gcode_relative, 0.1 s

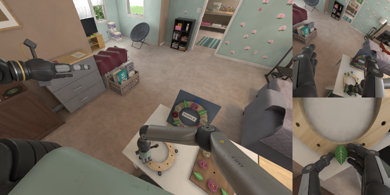R 315 109 35, 0 -1 -100, -76 -66 1, 38, tips 0 -29 144, 23 24 147, 0 26 146, -23 23 147. L 396 448 616, 88 -21 -43, -6 -94 34, 126, tips 0 76 145, 23 -74 147, 0 -74 147, -23 -74 147. Base. Camera 128 31 861, 64 23 -73, 34 -94 0

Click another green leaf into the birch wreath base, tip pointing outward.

T1 G91 G1 X0.2 Y-0.3 Z-0.2 A0.0 B0.0 C0.0 S36.5
